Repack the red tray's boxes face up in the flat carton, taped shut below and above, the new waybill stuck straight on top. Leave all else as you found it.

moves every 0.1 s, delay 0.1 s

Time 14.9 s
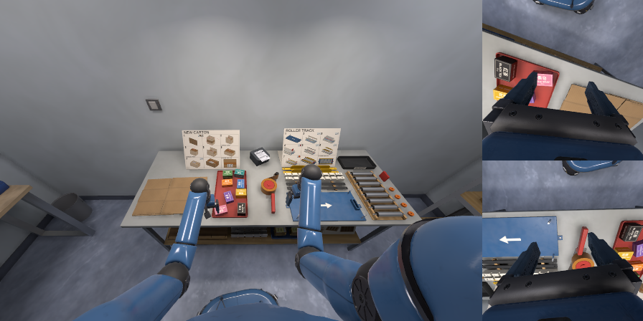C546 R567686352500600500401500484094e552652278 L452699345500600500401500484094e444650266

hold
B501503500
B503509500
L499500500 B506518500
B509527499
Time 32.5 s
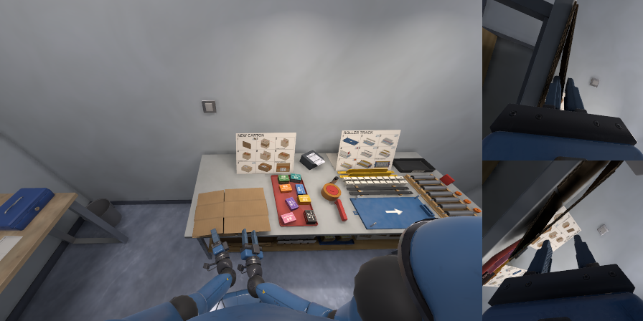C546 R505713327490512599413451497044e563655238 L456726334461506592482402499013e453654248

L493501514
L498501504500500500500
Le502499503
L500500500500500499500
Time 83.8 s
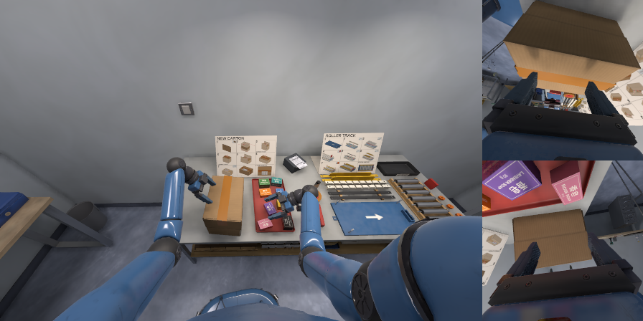C546 R530699350419558493508499400094e555652278 L460674358554584497505500600094e435641282

R500501499500500501500 L500500499
hold
R500500500
hold
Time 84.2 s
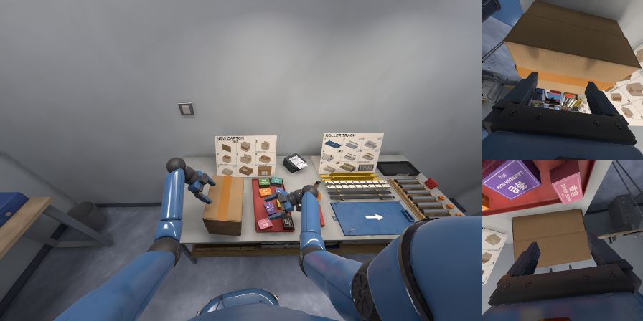C546 R530699350418557493508500400094e555652278 L459674358554584497505500600094e435641282

hold
R500499499
R501498497
R501498497
R500499498
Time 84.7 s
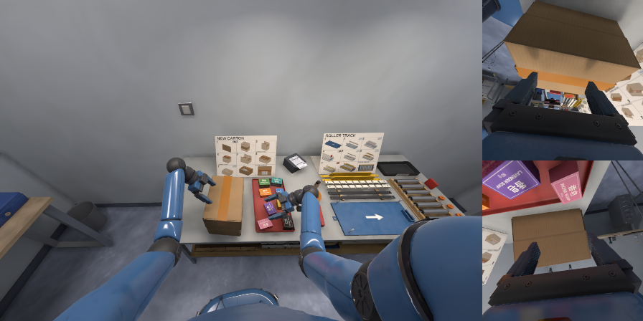C546 R530698349418557493508499400094e555652277 L459674358554584497505500600094e435641282

hold
hold
hold
B503504496
B510513487
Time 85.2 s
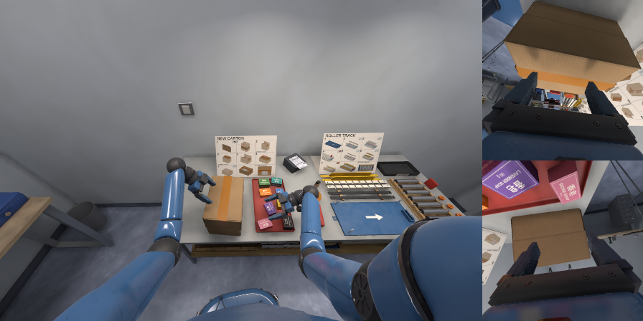C546 R530698349418557493508499400094e555652277 L459674358554584497505500600094e435641282

B518524477
B524532471
B528536467
B528535467
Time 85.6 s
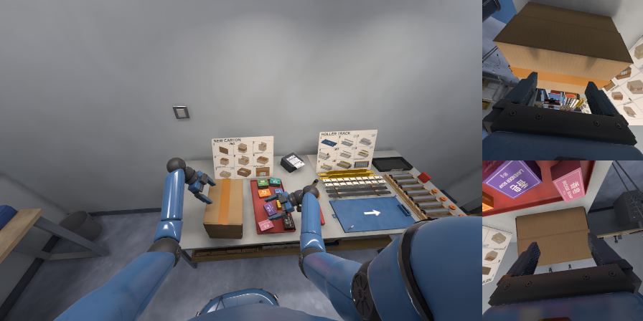C546 R529698349418557494508500400094e553652278 L459674358553585497505500600094e433641283

B524531470
B518523477
B510514486
hold
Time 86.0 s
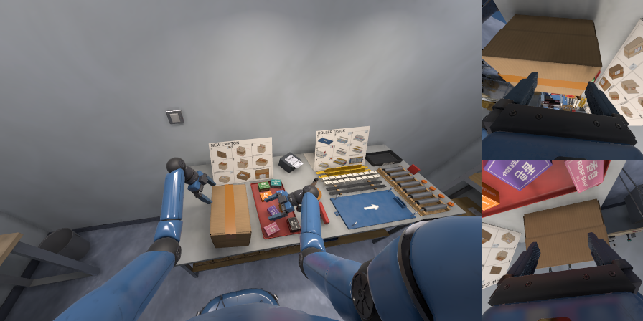C546 R531699348419558493508499400094e557652276 L460675358554584497505500600094e437641281

hold
hold
hold
hold
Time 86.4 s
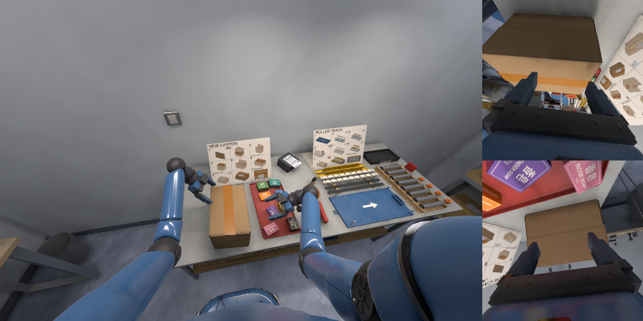C546 R529698349418557493508500400094e554652278 L459674358553584497505500600094e434641283

hold
hold
hold
hold
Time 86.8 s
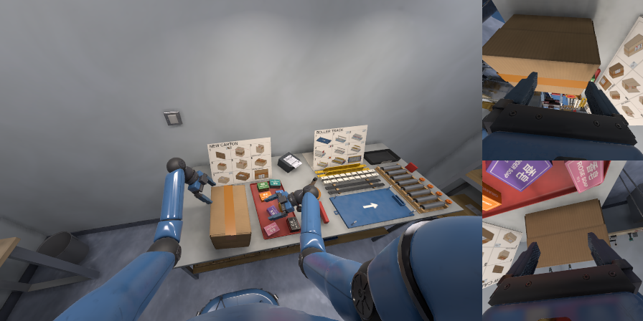C546 R530698348418557493508499400094e555652276 L460674358554584497505500600094e436641281

R494499499 L490504494500499495500
R486500499 L479511490500497490500
R478500499 L473522484500495487500
R473500498 L473531479500494485500
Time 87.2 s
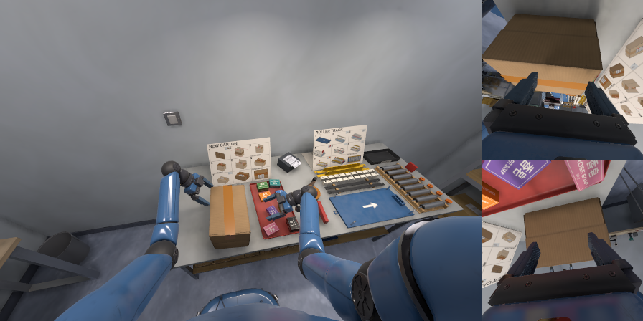C546 R526698349418557493508500400094e553652276 L454676356560580498503500600094e431642279

R474500497 L484537476500494484500
R477500498 L496538476501495485500
R482500499 L502533480501496488500
R486500499501499501500 L504525485500497491500
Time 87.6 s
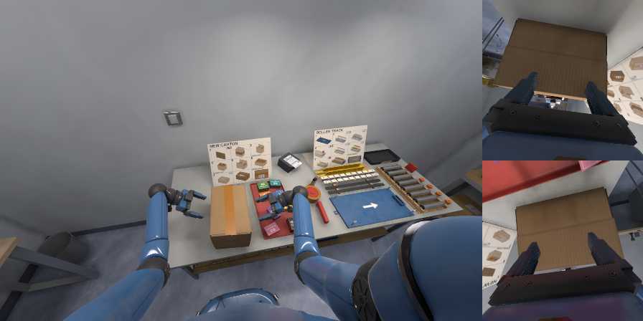C546 R516699348419558493508499400094e551653274 L448692346577564504495500600094e428648268

R492500499 L502514492500498495500
R497500500500500500500
hold
hold
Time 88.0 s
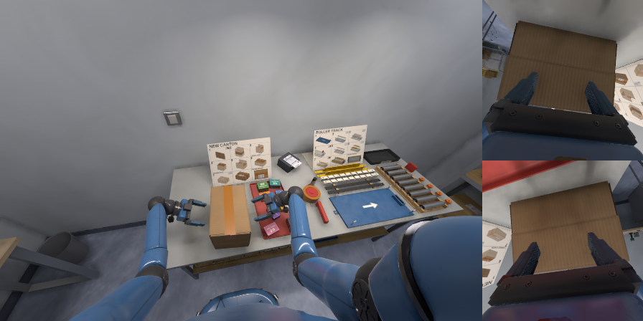C546 R512699348418557493509500400094e549653273 L448699342582557507491500600094e427649264

hold
hold
hold
L500499500
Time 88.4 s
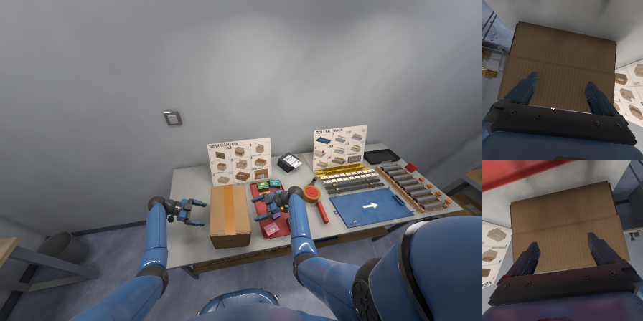C546 R512699348418557493509500400094e549653273 L449699342582557507491500600094e427649264

hold
hold
hold
R488500500 L512500500
R478500500500499500500 L522501500500499500500
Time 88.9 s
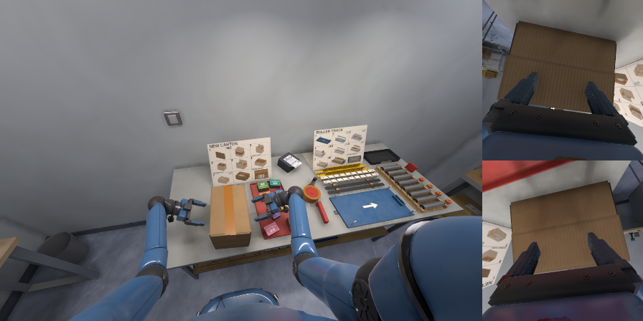C546 R511699348418557493508500400094e549653273 L449698342582557507491500600094e427649264

R481500499 L519501500
R490498499499500501500 L510499500499499499500
R495489499493500504500 L505489500494500495500
R495480498485501508500 L505480500487499489500
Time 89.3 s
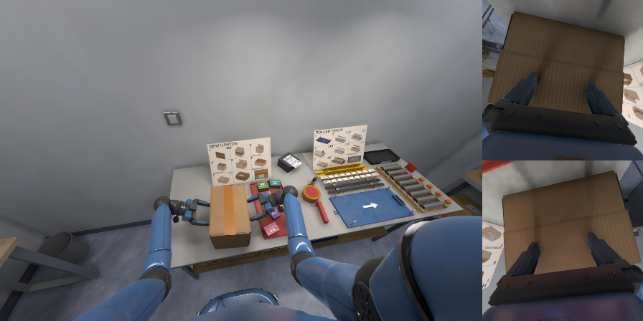C546 R505698348418556491509498400094e548653274 L455698342582557507490502600094e430650263

R495476498479502511500 L506476500482498484500
R494475498475503513500 L506475500478496482500
R494477498472506515500 L506477500475494480500
R494481497469508516500 L507480499473491479500
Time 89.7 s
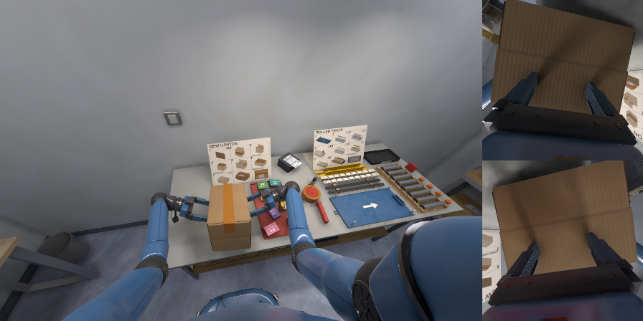C546 R505688347409537479509467406094e549651280 L456688342593537497491533594094e427647269

R494486497466511516500 L507485498470488478500
R494490497464513514500 L507490498467486479500
R495496497462514510500 L506496498465484482500
R496501497461515507500 L505502498463484485500
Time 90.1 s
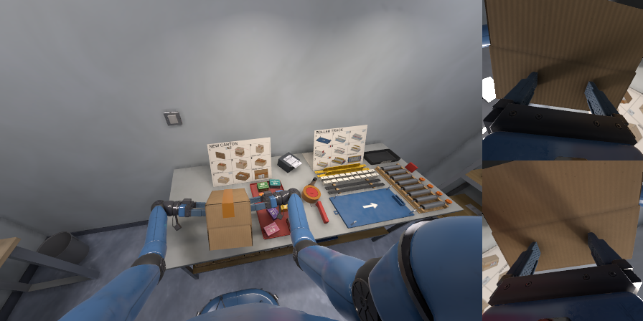C546 R504682347401505485507426433094e551650282 L457682341600505504493574567094e424646271

R497506497460516504500 L503506498462483488500
R498509498459516501500 L502509498461482490500
R498512499459515498500 L503512498459483493500
R498513499459514496500 L503514499459485496500
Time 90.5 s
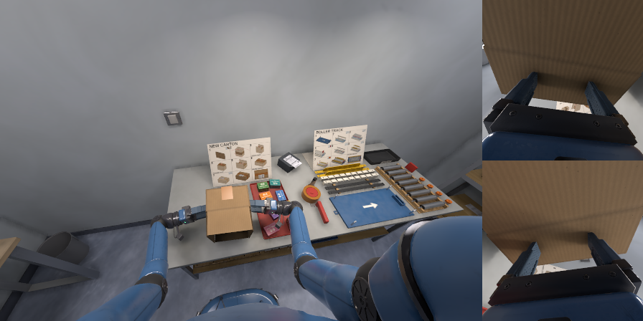C546 R504685346400498507501401487094e550654272 L456685341596497529499599514094e428651259

R498513500460511494500 L503515500459487497500
R497513500460508493500 L503515500459489498500
R497514501461507492500 L503515500460492499500
R497516501462506491500 L504517501461493500500
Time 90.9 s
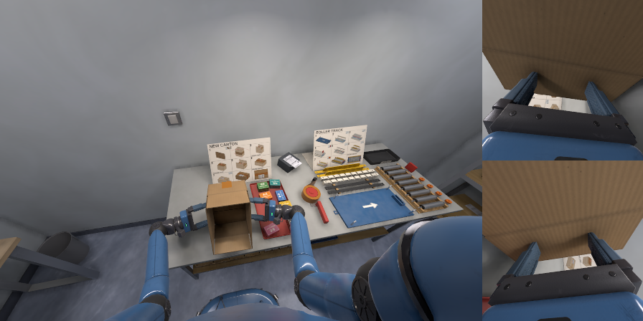C546 R505691347403516518494412546094e548656262 L456691340589516542506589454094e433655247

R497518501464505491500 L504520501462494501500
R496521501465504491500 L504522500464496501500
R496526501468503490500 L503526501466497501500
R496530501470503491500 L503531501468498502500
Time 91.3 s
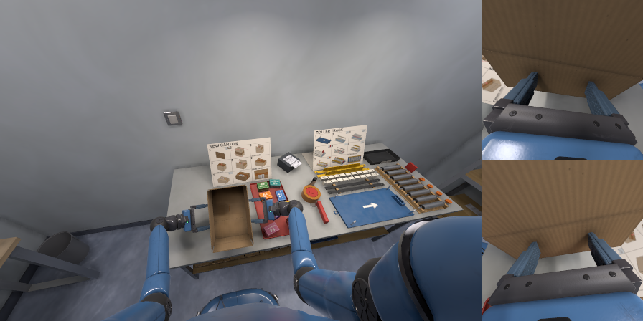C546 R505700347408538510488449585094e548656264 L456700341586538534512551415094e433655248

R496532501473502491500 L504533501471499502500
R497531501476501492500 L504533501474499501500
R496529500479501493500 L504530500478500501500
R496524500483501495500 L504524500482501502500
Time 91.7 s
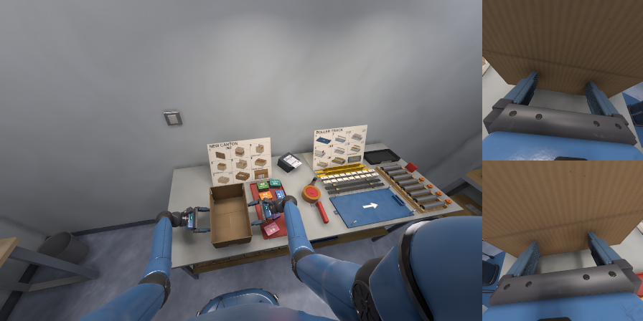C546 R505713348414551495487487598094e549653276 L455713341585550519514513402094e430652259

R496514499490501497500 L504515499489501501500
R497506498
R501504498 L500504496
R505503499 L496503496
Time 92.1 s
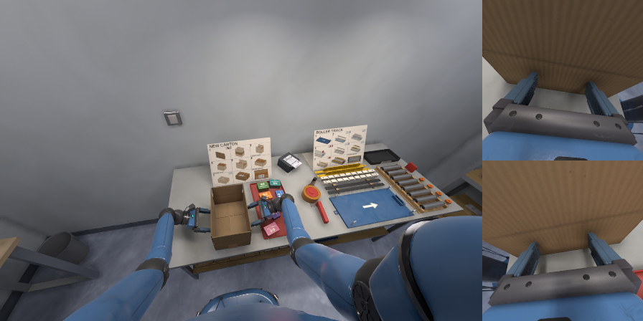C546 R505718348416552489487500599094e549649285 L455718342584552511513500401094e427648269

R505501501 L495501499500500501500
hold
hold
hold
R515491500501498499500 L497498499
